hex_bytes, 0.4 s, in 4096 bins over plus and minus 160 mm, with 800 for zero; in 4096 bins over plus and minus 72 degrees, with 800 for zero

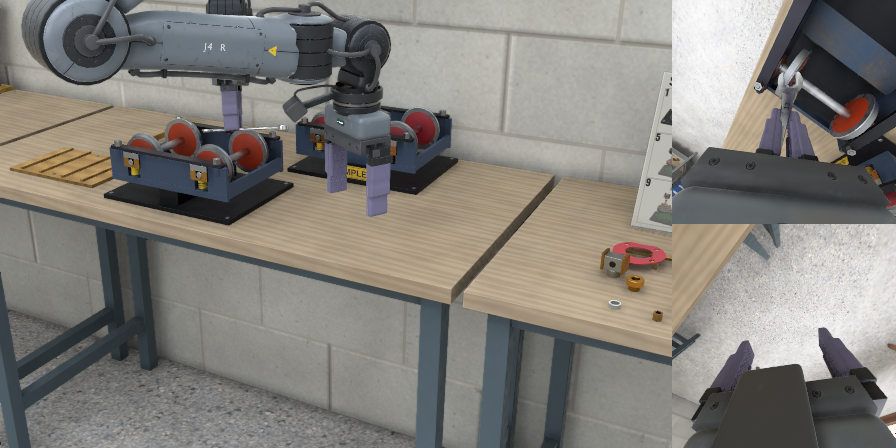R 26 428 1118, 0 100 0, 51 0 -86, 94. L -200 466 1598, 3 96 -27, 13 27 96, 13. Base. Camera 638, 0 39 92, 100 0 0

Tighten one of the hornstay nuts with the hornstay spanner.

8008008008008008000006CC66097981F7916D7EF7800800800
